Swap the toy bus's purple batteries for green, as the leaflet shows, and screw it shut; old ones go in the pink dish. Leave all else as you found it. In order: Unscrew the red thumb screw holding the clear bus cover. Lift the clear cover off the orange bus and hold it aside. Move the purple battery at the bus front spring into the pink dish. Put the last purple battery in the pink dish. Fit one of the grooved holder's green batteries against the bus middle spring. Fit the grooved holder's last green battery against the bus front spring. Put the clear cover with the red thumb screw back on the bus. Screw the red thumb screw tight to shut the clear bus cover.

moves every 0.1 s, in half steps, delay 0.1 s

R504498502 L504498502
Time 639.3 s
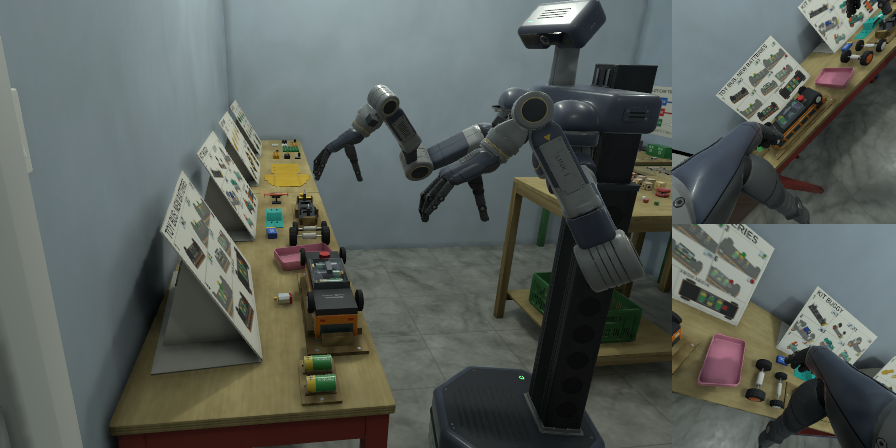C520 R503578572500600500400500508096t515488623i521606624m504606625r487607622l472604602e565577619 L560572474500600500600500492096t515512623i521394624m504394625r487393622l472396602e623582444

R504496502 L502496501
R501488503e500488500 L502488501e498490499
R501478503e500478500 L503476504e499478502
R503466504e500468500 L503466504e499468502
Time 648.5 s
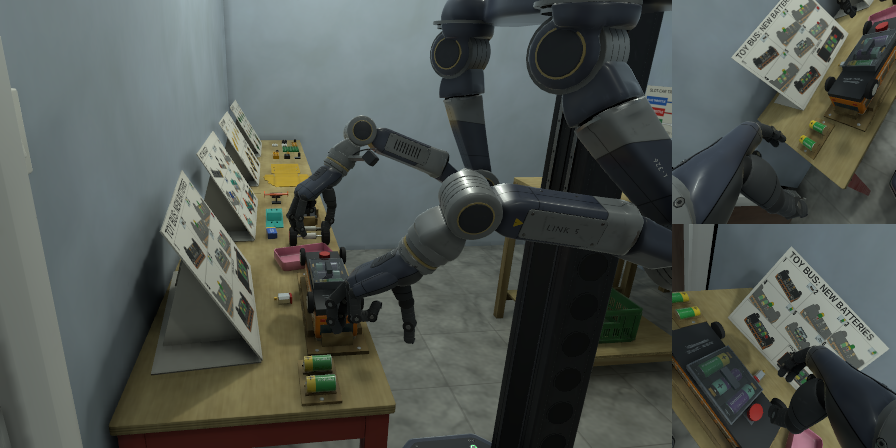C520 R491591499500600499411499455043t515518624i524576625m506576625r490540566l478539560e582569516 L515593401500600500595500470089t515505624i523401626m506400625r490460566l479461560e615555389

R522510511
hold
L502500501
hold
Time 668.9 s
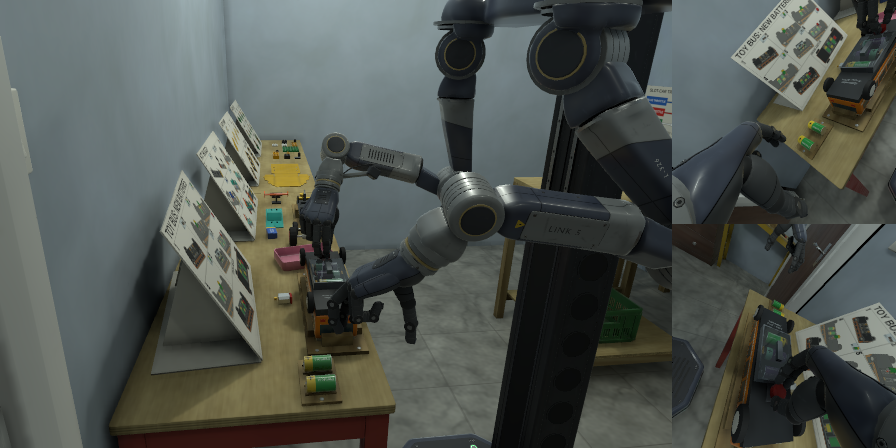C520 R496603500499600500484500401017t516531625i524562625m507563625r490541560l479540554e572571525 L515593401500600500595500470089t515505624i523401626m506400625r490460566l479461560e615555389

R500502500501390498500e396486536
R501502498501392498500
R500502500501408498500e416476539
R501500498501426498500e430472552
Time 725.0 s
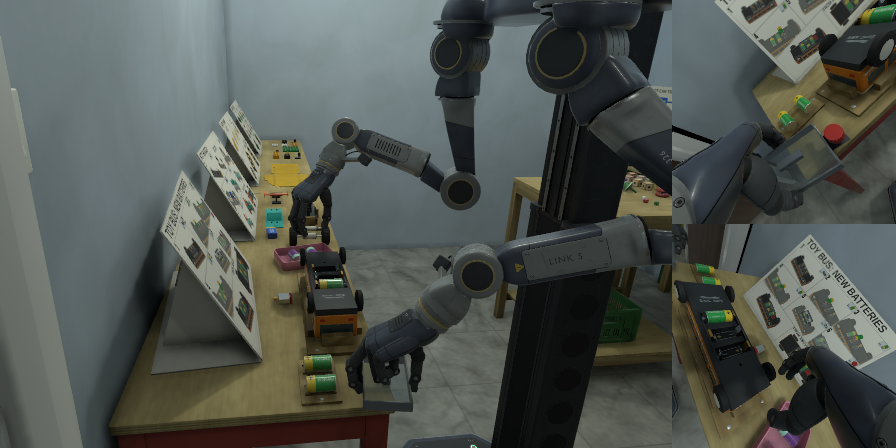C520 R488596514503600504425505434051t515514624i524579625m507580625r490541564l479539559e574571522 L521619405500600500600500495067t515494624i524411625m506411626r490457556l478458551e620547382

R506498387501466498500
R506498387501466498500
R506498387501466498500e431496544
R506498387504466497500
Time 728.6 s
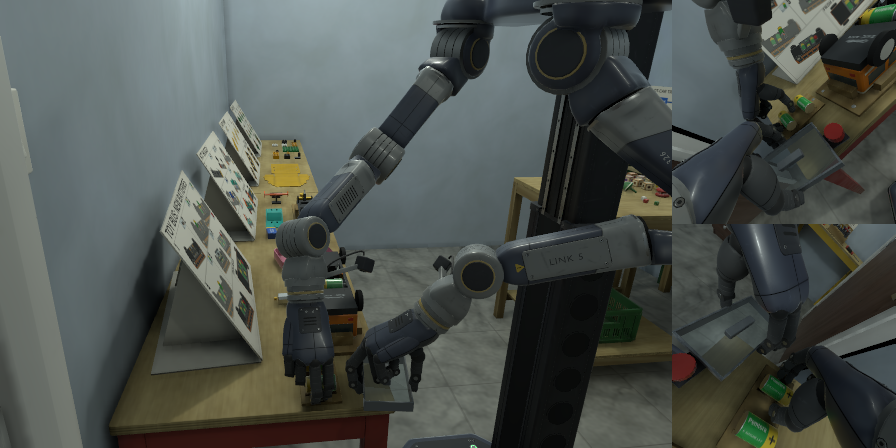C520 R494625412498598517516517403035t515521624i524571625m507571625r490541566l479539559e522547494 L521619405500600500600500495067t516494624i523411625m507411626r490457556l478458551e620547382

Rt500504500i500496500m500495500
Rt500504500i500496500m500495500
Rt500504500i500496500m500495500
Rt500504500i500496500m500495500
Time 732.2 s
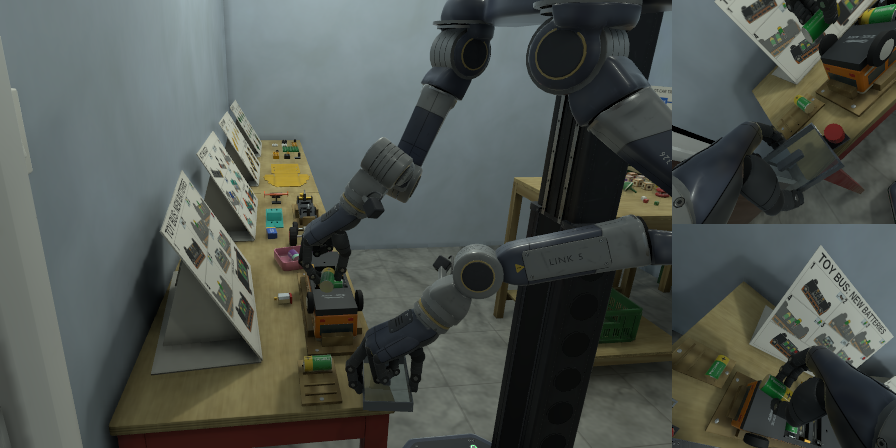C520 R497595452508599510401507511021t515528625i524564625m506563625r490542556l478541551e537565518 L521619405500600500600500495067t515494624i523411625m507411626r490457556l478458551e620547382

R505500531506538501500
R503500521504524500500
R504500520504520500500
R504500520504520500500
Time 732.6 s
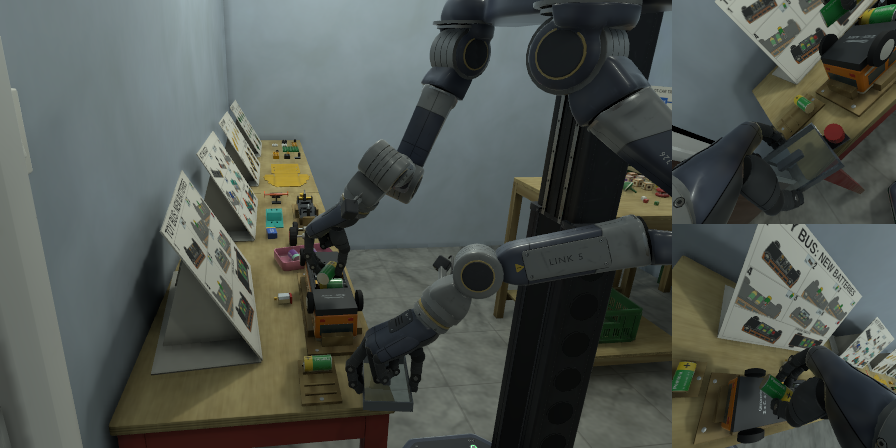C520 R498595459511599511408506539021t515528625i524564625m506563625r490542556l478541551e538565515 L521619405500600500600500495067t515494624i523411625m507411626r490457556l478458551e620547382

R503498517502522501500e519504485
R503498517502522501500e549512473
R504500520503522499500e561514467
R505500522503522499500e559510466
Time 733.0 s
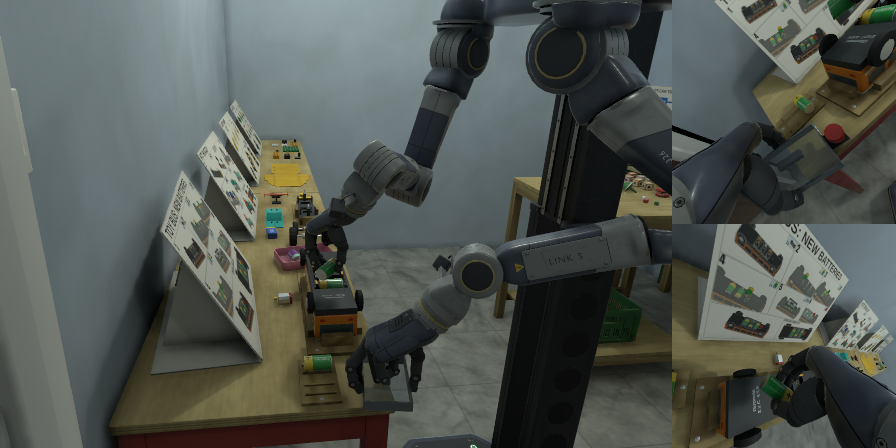C520 R498595463513599510417505556021t515528625i524564625m506563625r490542556l478541551e546566510 L521619405500600500600500495067t515494624i523411625m507411626r490457556l478458551e620547382

R503500526504526502500t500517495r500501500l500501500e553506464
R502502528504528502500e550502462
R501502525503528499500e544496461
R501500525503528499500e536492462
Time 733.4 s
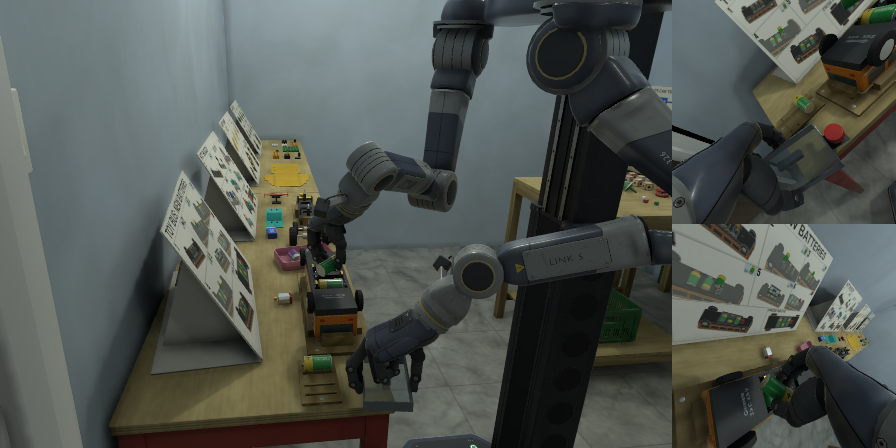C520 R499595467514598510428503569021t515528624i524564625m506563625r490543556l478542551e555567504 L521619405500600500600500495067t515494624i523411625m507411626r490457556l478458551e620547382

R503500526503528499500e531490464
R505500527503530499500e527488464
R504504538505544498500e525480450
R503508548506558496500e520470436
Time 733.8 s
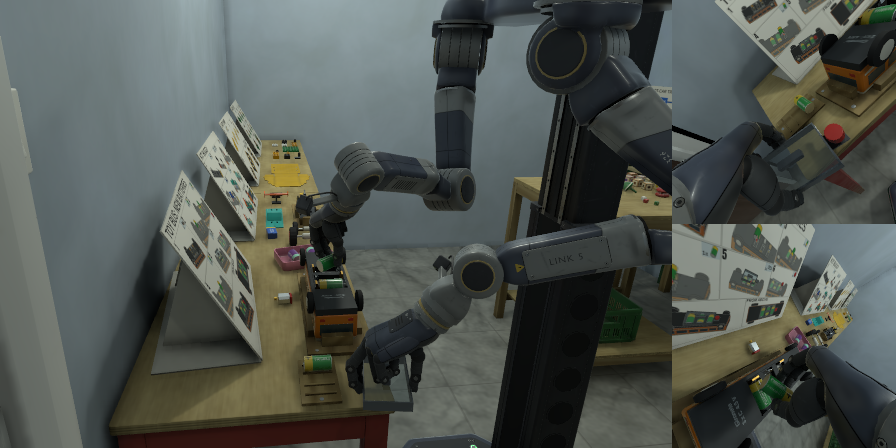C520 R499596473517598509446502584021t514528624i524564625m506563625r490543556l478542551e562565496 L521619405500600500600500495067t515494624i523411625m507411626r490457556l478458551e620547382

R503514548505558494500e509466436 Lt504452487i498526497m500525494
R502522541506550492500e496466445
R501526530504534493500e491474460
R499524515502516496500e495484478
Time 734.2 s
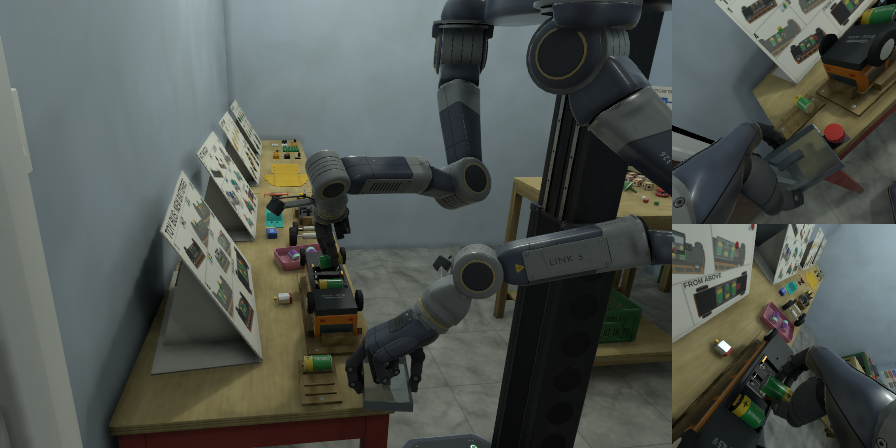C520 R500600482526597504485500599021t514528624i524564625m506563625r490543556l478542551e563557482 L521619405500600500600500495067t515494624i524411625m507411626r490457556l478458551e620547382

R500520504e501492489
R501516503e504494493
R497512501e500494491
R491510500e495490488
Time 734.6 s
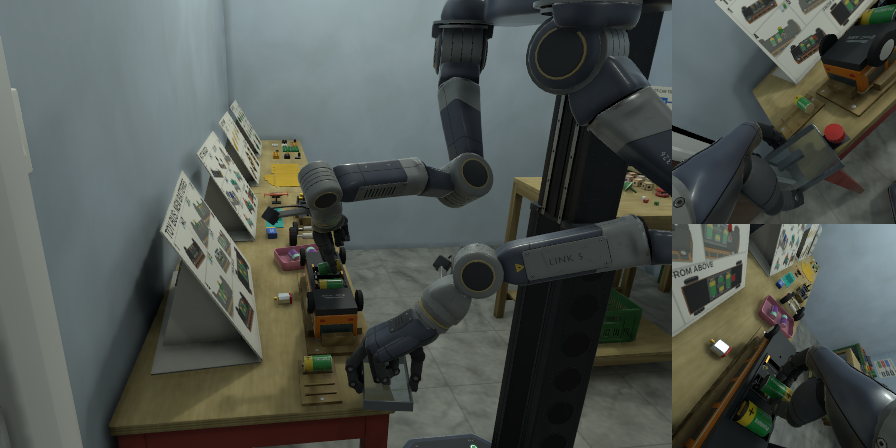C520 R499604482526596504487499599021t514528624i524564625m506563625r490543556l478542551e564556480 L521619405500600500600500495067t515494624i524411625m507411626r490457556l478458551e620547382

R490508502499500506500e501490489
R496506500497500514500e519500498
R502508501497500525500
R505510503496500531500t503517495i499493498
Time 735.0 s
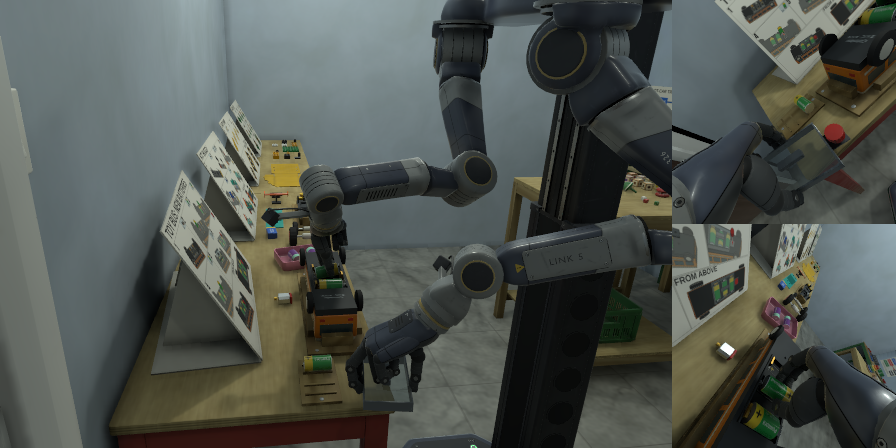C520 R498606482517599503487499599021t513528624i524564625m506564625r490543556l478542551e567556480 L522619405500600500600500495067t515494624i524411625m507411626r490457556l478458551e620547382

R507510504496500531500
R507508504497500521500
R505504503497500510500
hold
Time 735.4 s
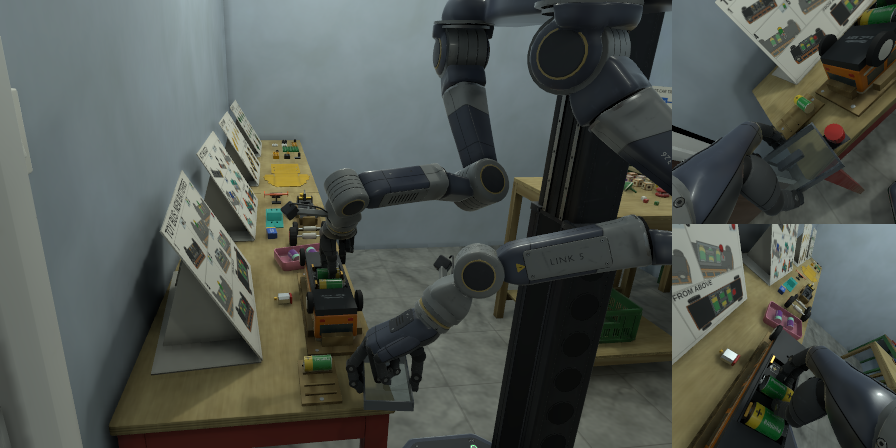C520 R499608482501600500487500599021t514528624i524564625m506564625r490543556l478542551e573560485 L522619405500600500600500495067t515494624i524411625m507411626r490457556l478458551e620547382

R501500503499500502500
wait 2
R502500501t502509498i500496499m500495498
Rt500501500i500499500m500499500
R503496499t500499500i500501500m500501500
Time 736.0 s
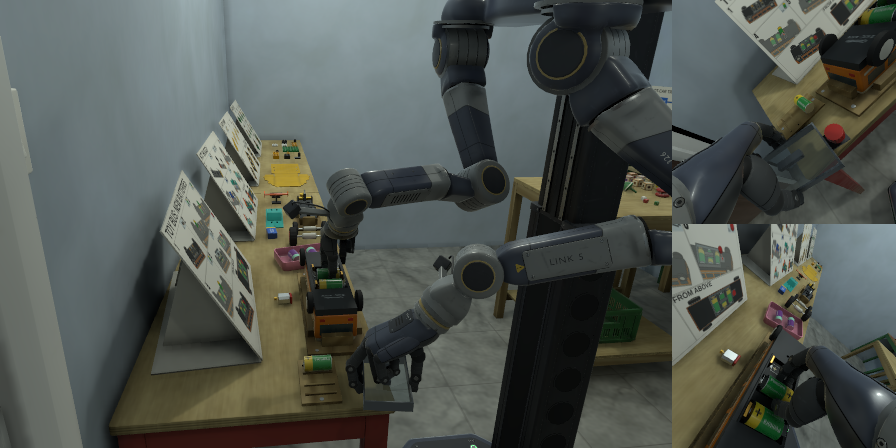C520 R499608482500600500487500599022t514528624i524564625m506564626r490543556l478542551e574560486 L522619405500600500600500495067t515494624i524411625m507411626r490457556l478458551e620547382

R502490501t500497500i500503500m500503500
R502476501t500497500i500503500m500503500
R502466505
R501468516m500502500r500499504l500500502
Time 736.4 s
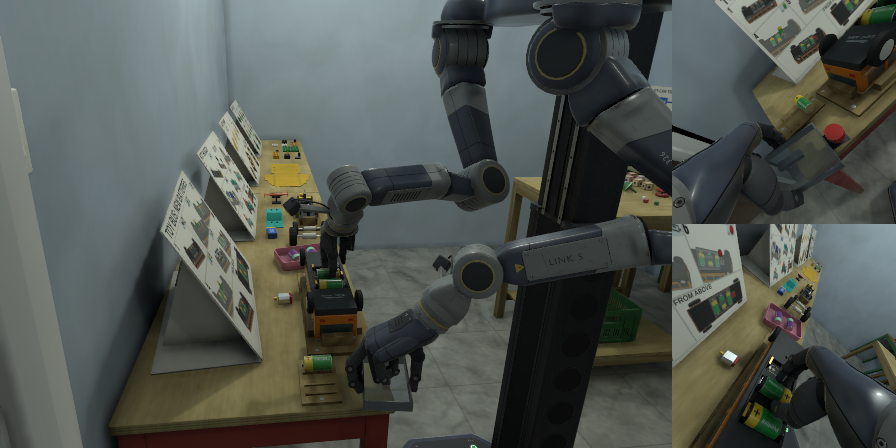C520 R499606482500600500487500599027t514525625i524567625m506567626r490543556l478542551e574560486 L521619405500600500600500495067t515494624i524411625m507411626r490457556l478458551e620547382

R501476525t501500500l501498505e504500502
R500490527r500497504l501496504
R500502522t501501500i500501500r500499505l501498504
R499514515r500499505l500500503
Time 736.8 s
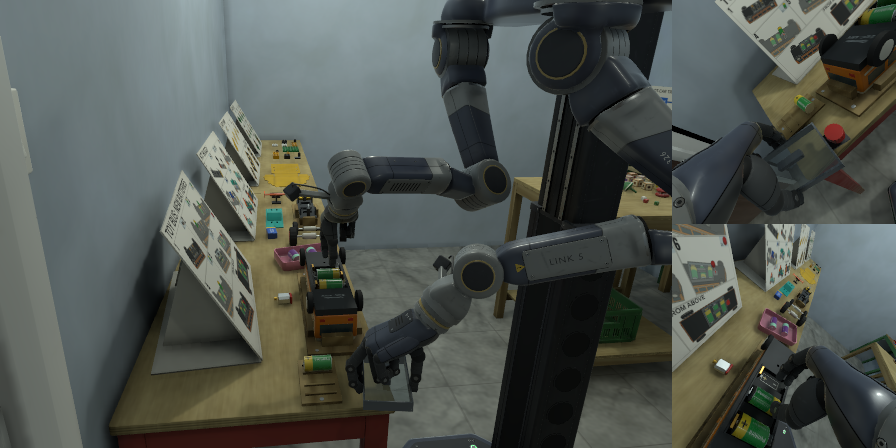C520 R499601486500600500487500599029t514524625i524568625m506569626r490540561l479539556e575561487 L522619405500600500600500495067t515494624i524411625m507411626r490457556l478458551e620547382

R501522507r500501503l500501503
R503522504r500500502l500500502
R502516501
R502508501r500500501
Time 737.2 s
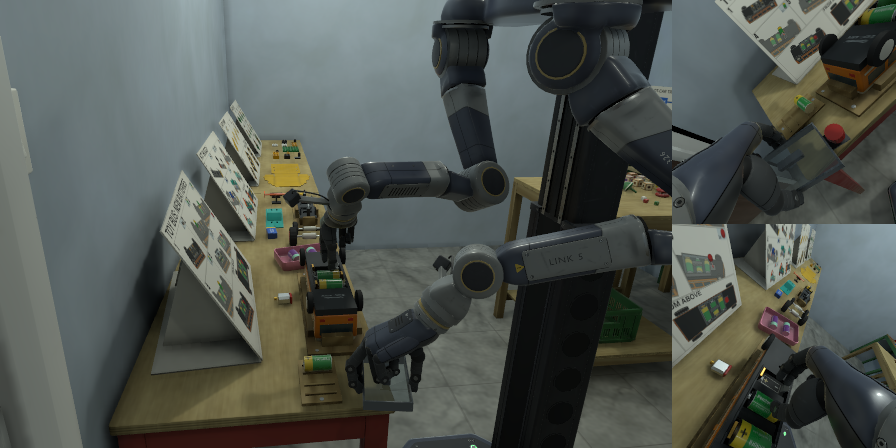C520 R498605487500600500487500599029t514525625i524569625m506569626r490540565l478540559e575561488 L521619405500600500600500495067t515494624i524411625m507411626r490457556l478458551e620547382

hold
R500508504
Rt501499500 Lt505452487m499525494
R501504503503498499500t501495500i500504500m500504500
R502480496503488499500t501487500i500511500m500511500
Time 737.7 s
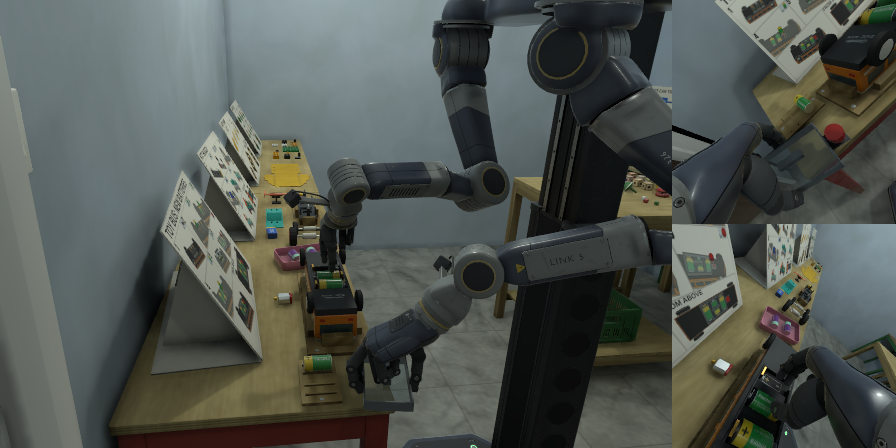C520 R498605487500600499487501599029t514525624i524569625m506569626r490540566l478539559e575561489 L522619405500600500600500495067t516494624i524411625m507411626r490457556l478458551e620547382

R499454484500472500500t501486500
R497452465498442499500t500492500
R496468449496416498500t500499500e520518545
R493482441495404497500e511524559
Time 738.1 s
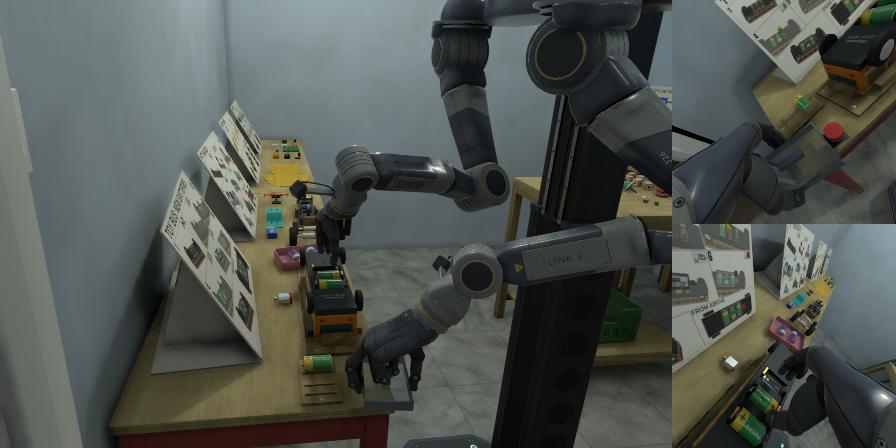C520 R498598483501600499464501593053t515512624i524579625m506579626r490540566l478539559e577563492 L521619405500600500600500495067t517494624i523411625m507412626r490457556l478458551e620547382

R492492438495402497500e484532579
R491498437495400496500e463532584
R492500438496400494500e469520563 Lt502451488i498526498
R495500437498400495500e483508530
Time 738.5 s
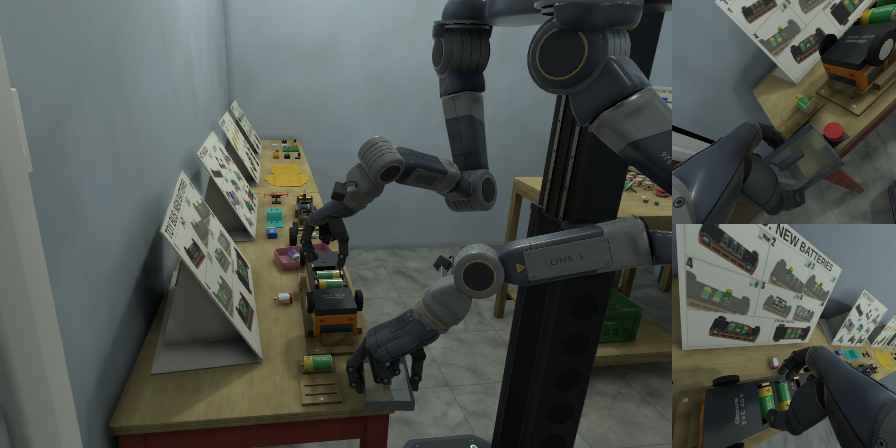C520 R496595469505600498411505544052t515513624i524580625m506580626r490540566l478539559e574569507 L522619405500600500600500495067t517494624i523411625m507412626r490457556l478458551e620547382

R494498435498400495500
R494498435498400495500
R493498437500400496500
R491498436500400496500
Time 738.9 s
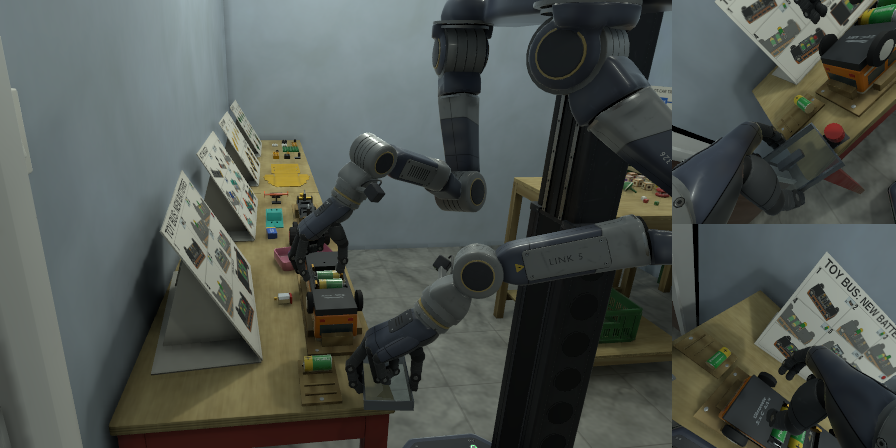C520 R495596453510599505408511462052t515513624i524580625m506580626r490540566l478539559e570569506 L522619405500600500600500495067t517494624i523411626m506412625r490457556l478458551e620547382

R491498436500402496500
R491500436502400496500e452470430
R493506437504400497500e443464430 Lt501451487
R494526435503406499500e439464443
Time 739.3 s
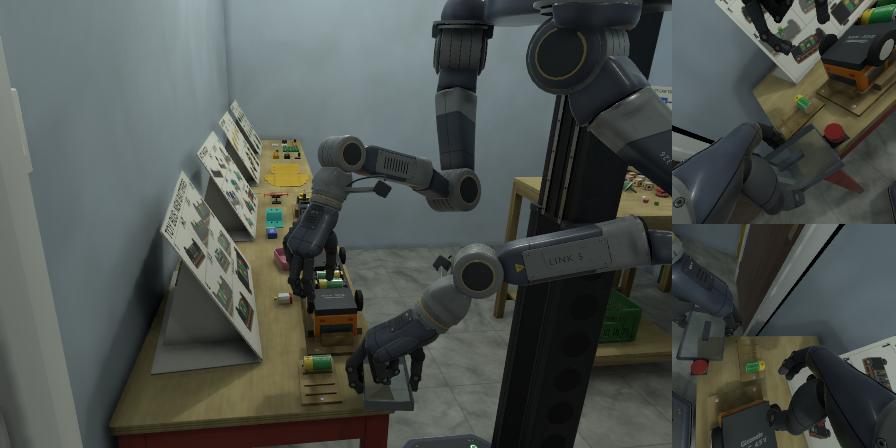C520 R493596441507599513451515414052t515513624i524580625m506580626r490540566l478539559e563565495 L521619405500600500600500495067t517494624i523411626m506412625r490457556l478458551e620547382

R496552440503418499500e441466458
R499572457502442501500e456474476
R502580474500468500500e473486491
R502568487499488502500
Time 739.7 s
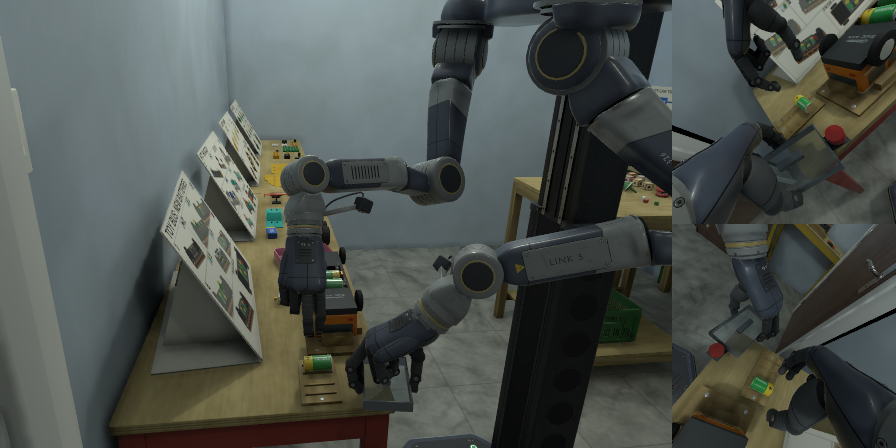C520 R492608427499598518511518402052t515513624i524580625m506580626r490540566l478539559e549557485 L521619405500600500600500495067t514494624i523412626m506412625r490457556l478458551e620547382

R503548495
R503524499
hold
hold
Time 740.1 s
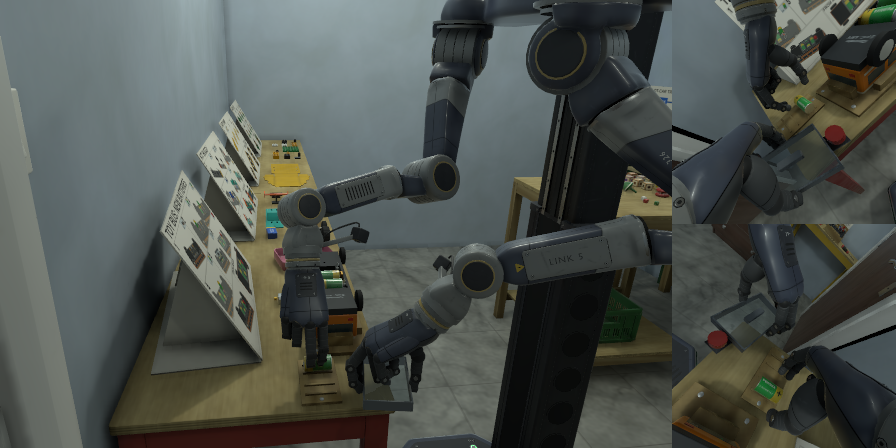C520 R492617426497598517514518403052t515513624i524580625m506580626r490540566l478539559e549557485 L521619405500600500600500495067t514494624i523412626m506412625r490457556l478458551e620547382

hold
R504522502t500506500i500495500m500494500 Lt505451487
R504542502
R503536504i500495500m500494500
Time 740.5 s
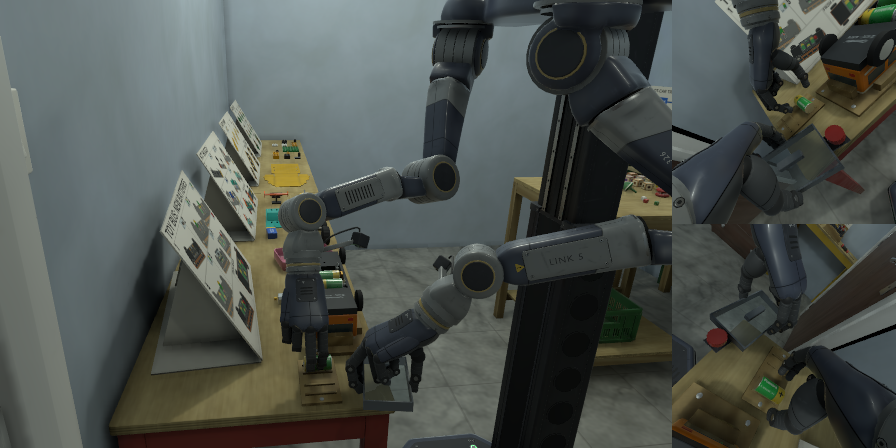C520 R492621426497598517514518402046t515516624i524577625m506577626r490540566l478539559e549557486 L522619405500600500600500495067t515494624i523412626m506412625r490457556l478458551e620547382

R501518503t500504500i500495500m500494500
R501508503t500504500i500495500m500494500
Rt500504500i500495500m500494500
Rt500504500i500495500m500494500
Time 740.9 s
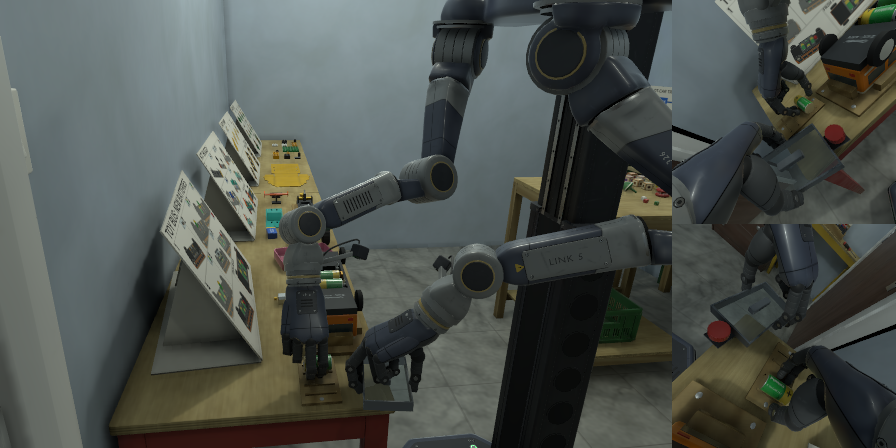C520 R492625426497598517514517402034t515521625i524571625m506569626r490540566l478539559e548557486 L521619405500600500600500495067t515494624i523412626m506412625r490457556l478458551e620547382

Rt499505500i500495500m500494500
Rt499505500i500495500m500494499
Rt500505500i500495500m500499499
Rt500500499i500495500
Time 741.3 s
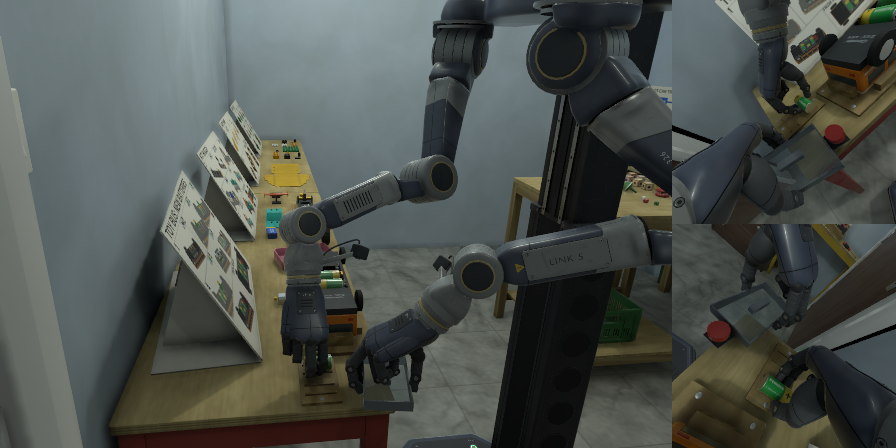C520 R492625426497598517514517402024t515526625i524565626m506564626r490540566l478539559e548557486 L521619405500600500600500495067t515494624i523412626m506412625r490457556l478458551e620547382

Rt500503499i499499500m500498499
Rt501509498i499497499m500494498r500500499
Rt501516496i499494497m500491497r500500497l501500497
Rt502519495i499492497m500490497
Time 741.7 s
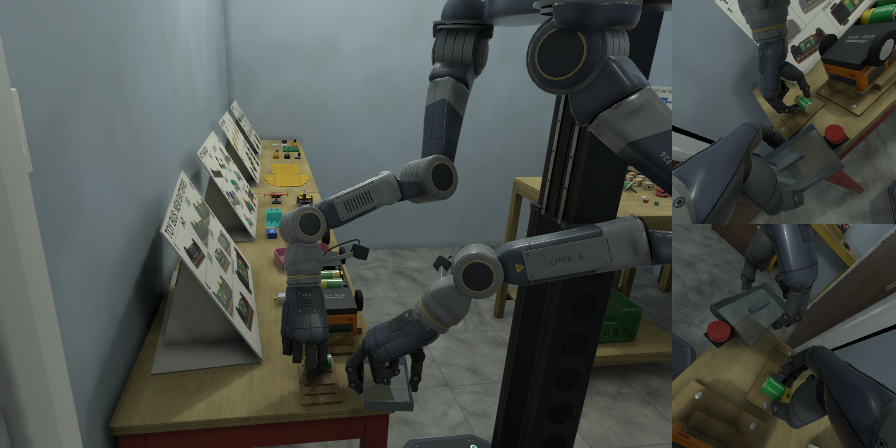C520 R492625426497598517514517402022t515527624i524564626m506564625r490540565l478539559e548557486 L521619405500600500600500495067t515494624i523412626m506412625r490457556l478458551e620547382

Rr500500497
R502496501t501517495m499490496r500500497l501501498
R504492502i499492498l501501498
R501480503r500500497l500500498
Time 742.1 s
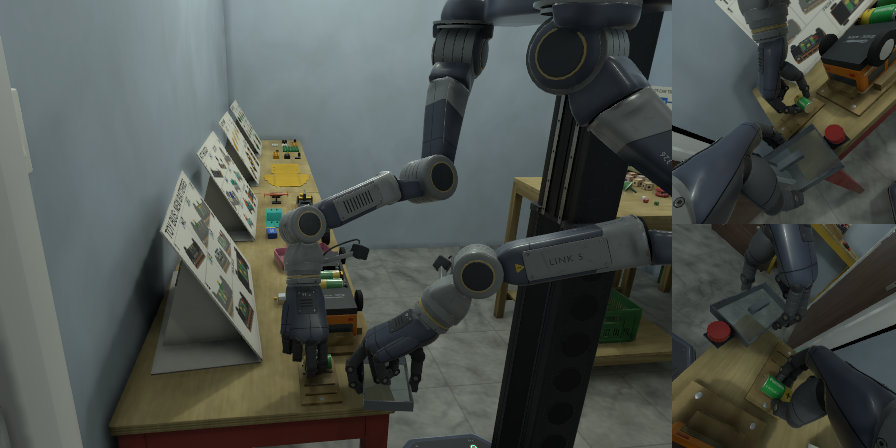C520 R492624426497598517514517402021t515528624i524564625m506563625r490540561l479540555e548557486 L521619405500600500600500495067t515494624i523412626m506412625r490457556l478458551e620547382

R501472503l500500498
R502462501r500501497l500500498
R504460502
R502474501r500501498l500501498
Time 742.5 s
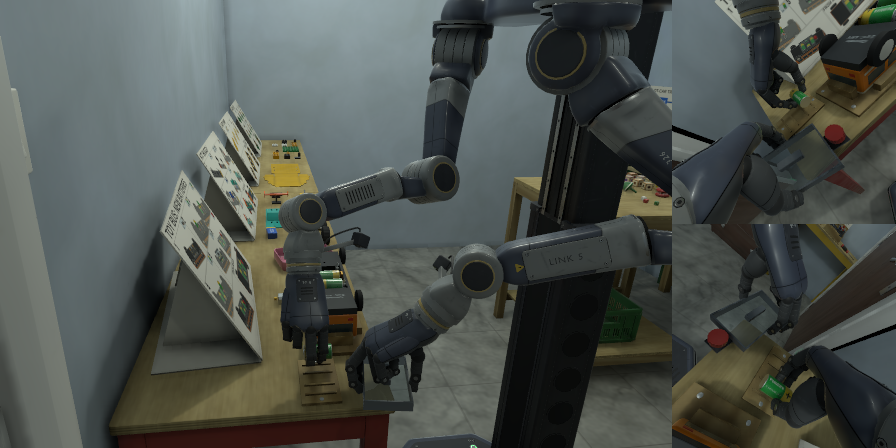C520 R492618426497598517514517402021t515528624i524564625m506563625r490541558l479540553e549558486 L521619405500600500600500495067t515494624i523412626m506412625r490457556l478458551e620547382

hold
R501498503
Rr499501499l500501499
R501494503
R503478504
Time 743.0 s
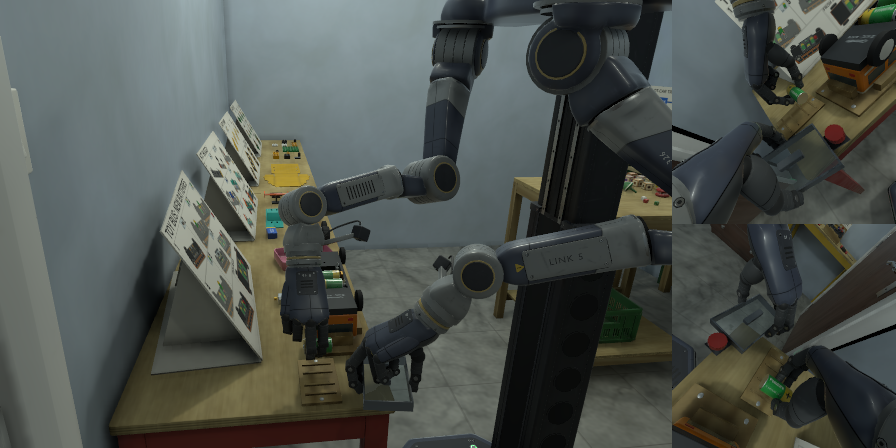C520 R492616426497598517514517402021t515528624i524564625m506563625r490542556l478542551e549558486 L521619405500600500600500495067t515494624i523412626m506412625r490457556l478458551e620547382

R503456508
R502434519e511500496
R503420535497500501500
R505428563494500504500
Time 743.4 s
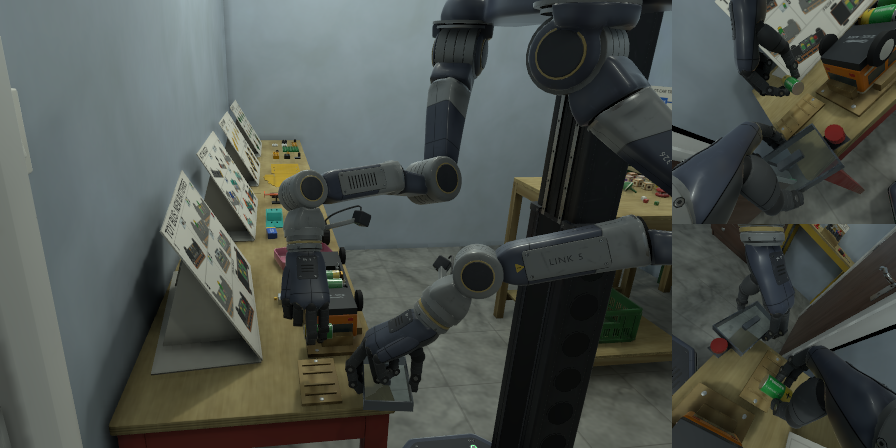C520 R492605428497599517513517402021t515528624i524564625m506563625r490542556l478542551e551558486 L521619405500600500600500495067t515494624i523412626m506412625r490457556l478458551e620547382

R505444589492500507500
R505468607492498507500
R506488614492498507500
R508498615491500509500e533530565
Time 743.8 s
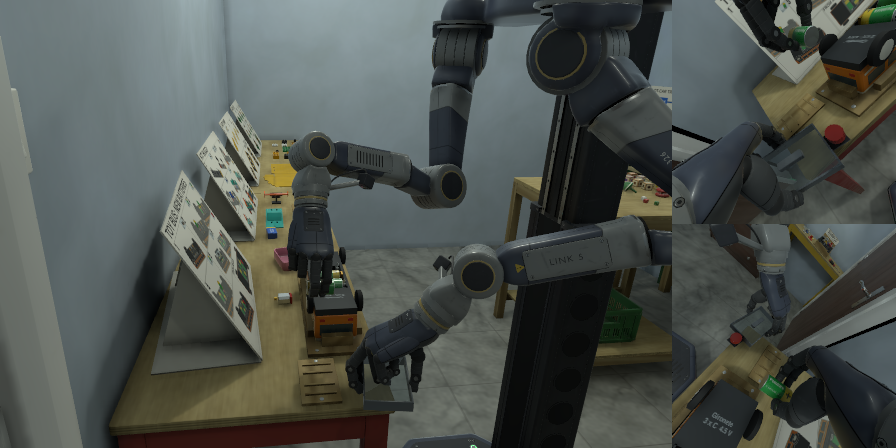C520 R493595444492599511513512402021t515528624i524564625m506563625r490542556l478542551e555564494 L522619405500600500600500495067t515494624i523412626m506412625r490457556l478458551e620547382

R508500615489500508500e535524564
R506502614491498509500
R506504614491500509500
R508508606491500509500
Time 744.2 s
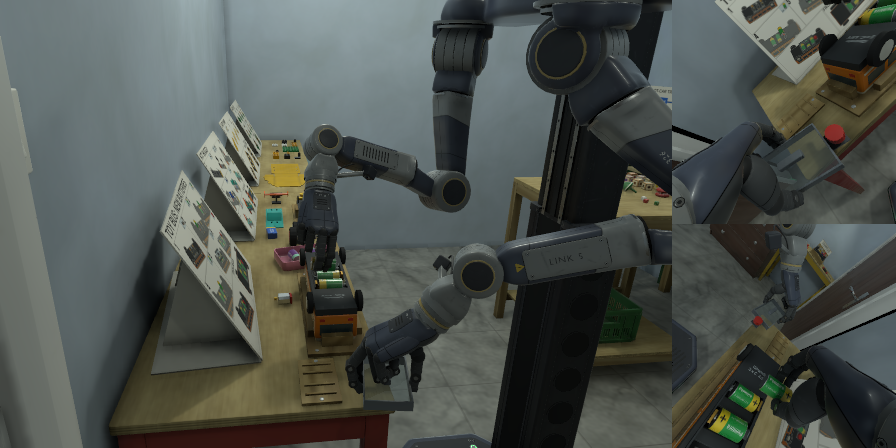C520 R493595469485599503513505401021t515528624i524564625m506563625r490542556l478542551e563569509 L522619405500600500600500495067t515494624i523412626m506412625r490457556l478458551e620547382

R506512597492500512500
R504520573495500511500
R503526548497500510500
R502526523
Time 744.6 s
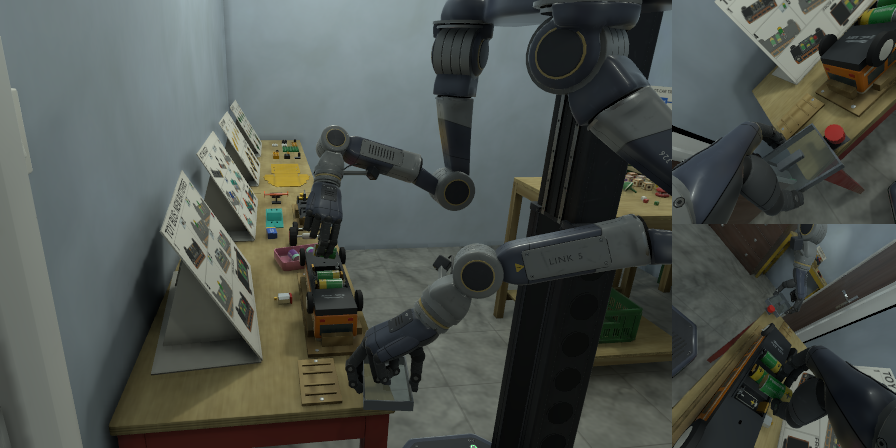C520 R494599490476597497513500401021t515528624i524564625m506563625r490542556l478542551e571571524 L522619405500600500600500495067t515494624i523412626m506412625r490457556l478458551e620547382

R503524508
R502520501
R504516500
R511510501
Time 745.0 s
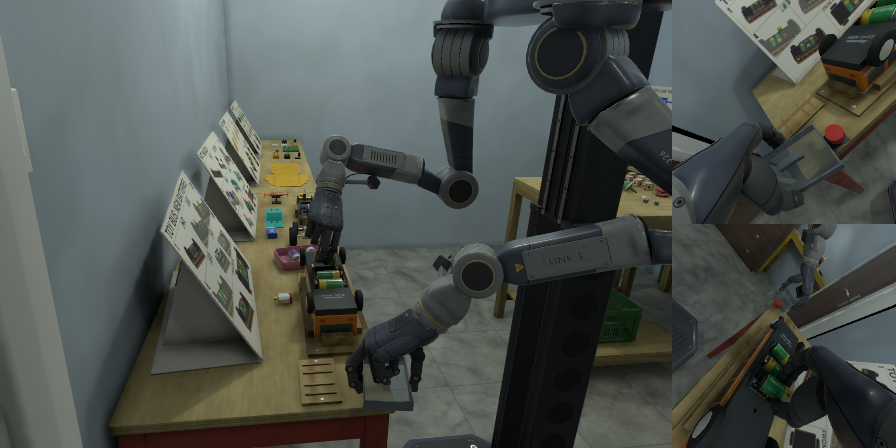C520 R494603492475597497513500401021t515528624i524564625m506563625r490542556l478542551e573571526 L521619405500600500600500495067t515494624i523412626m506412625r490457556l478458551e620547382

R514508503
R510508503500500491500
R504508502501500480500
R497510501503500470500
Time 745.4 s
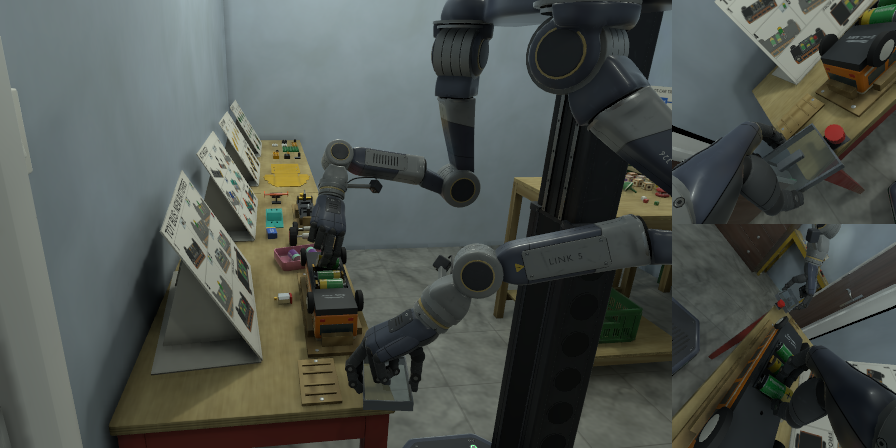C520 R496606492477597497513500401021t514528624i524564625m506563625r490542556l478542551e574571528 L521619405500600500600500495067t515494624i523412626m506412625r490457556l478458551e620547382

R496510500505500467500
R496508500503500475500
R497504501503500486500e469494463 L504498502
R499504502
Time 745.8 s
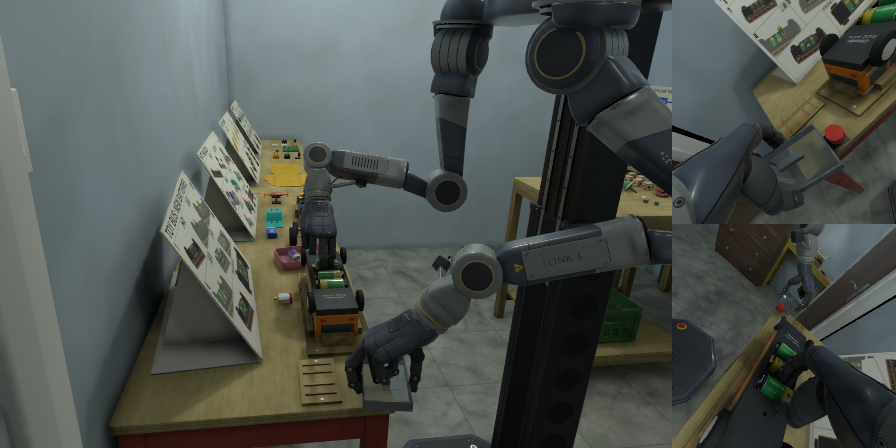C520 R495608492498600499513500401021t514527624i524563625m506563625r490542556l478542551e562570512 L521619405500600500600500495067t515494624i523412626m506412625r490457556l478458551e620547382

hold
hold
hold
R503504504t501509498i499496499m500496499
R502502505t499500500i499500500m499500500
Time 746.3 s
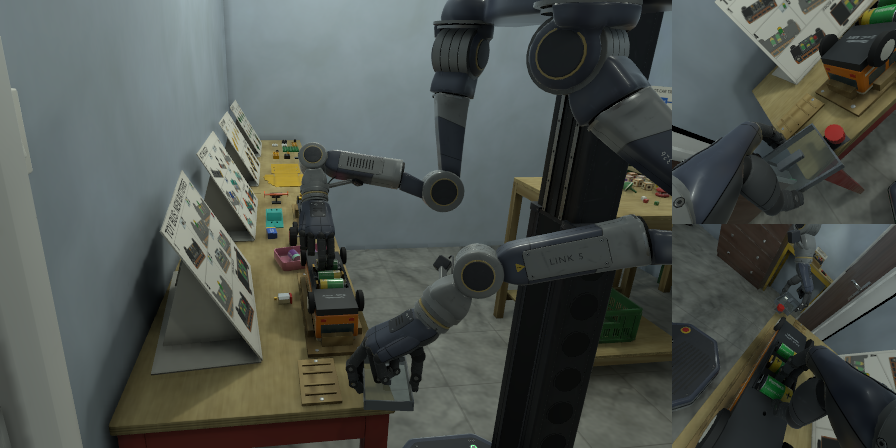C520 R495608492500600500513500401021t514527624i524563625m506563625r490542556l478542551e561570512 L522619405500600500600500495067t515494624i523412626m506412625r490457556l478458551e620547382

R502500505t500498500i500501500m500501500
R502492505500500500500t500497500i500503500m500503500
R501478503496500498500
R502466501492500498500
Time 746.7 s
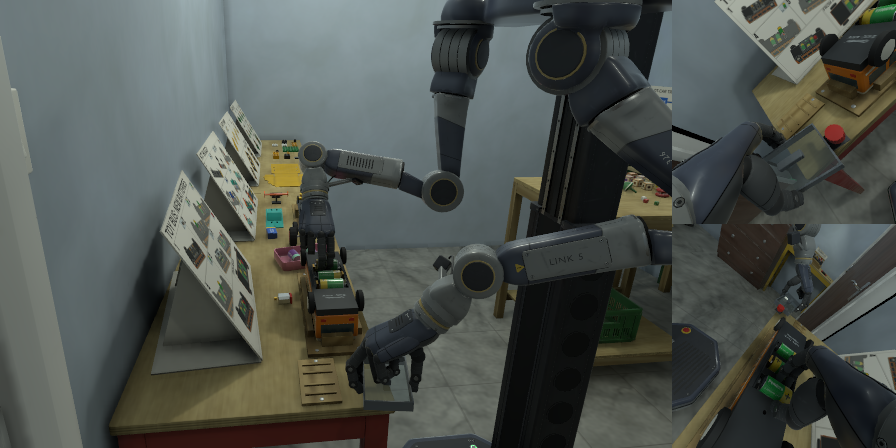C520 R495606492500600499513499401026t514525624i524566625m506566626r490542556l478542551e561570511 L522619405500600500600500495067t515494624i523412626m506412625r490457556l478458551e620547382

R502466492487500498500t501500500i500502500m500502500r500499502l500499502
R503472481485500499500m500502500r500499504l500499503
R503486479489500499500l501498506
R503502481494500499500r500499506l501499504
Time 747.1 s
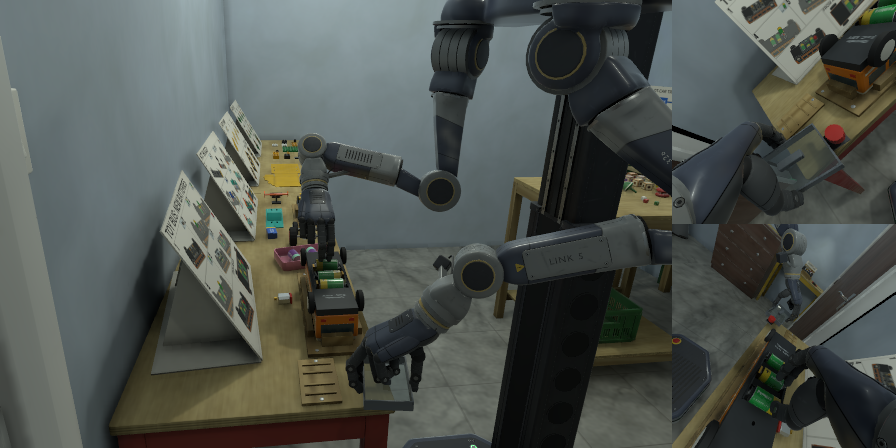C520 R495600489501600490513490401029t515524624i524568625m506568626r490541559l478541553e559569510 L522619405500600500600500495067t515494624i523412626m506412625r490457556l478458551e620547382

R503516488496500500500l500500503
R504522497r500500505l500500502
R501520503r500500502
R501518503r500500502
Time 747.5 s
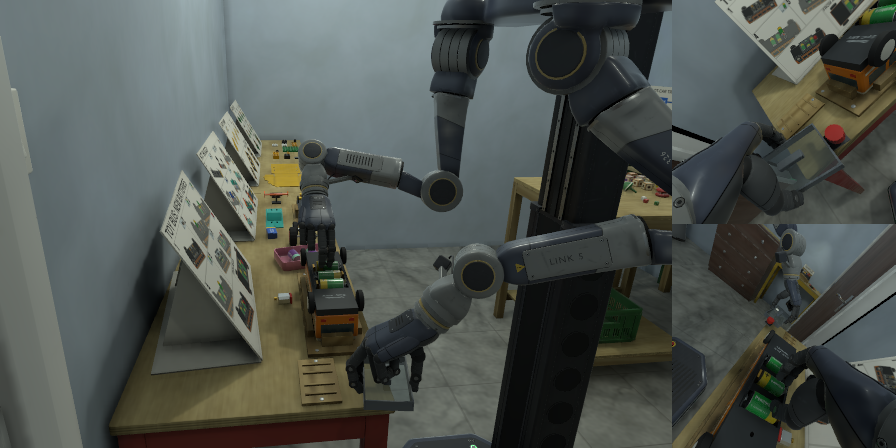C520 R495604487502599488513488402029t515525624i524568625m506568626r490540565l478540558e560570511 L522619405500600500600500495067t515494624i523412626m506412625r490457556l478458551e620547382

Rl501500501 Lt505451487
hold
Rt499499501
Rl500499501
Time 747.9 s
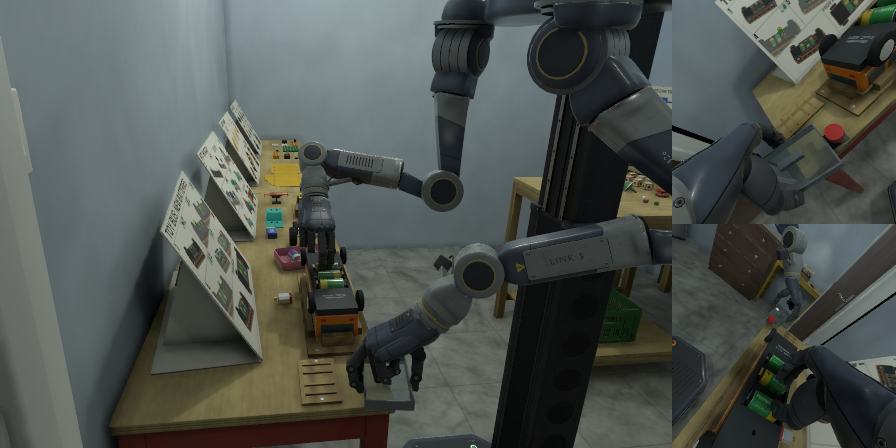C520 R495604487501599488513488402028t515526624i524568625m506568626r490540566l479540559e560570511 L522619405500600500600500495067t516494624i523411626m506412625r490457556l478458551e620547382

R501504503498498499500t499495501i500504500m500504500 L499496502
R502484505500490500500t499494501 L499478502
R502462510500480500500t499493501 L499460502
R500462509500478500500t500497500 L499462502
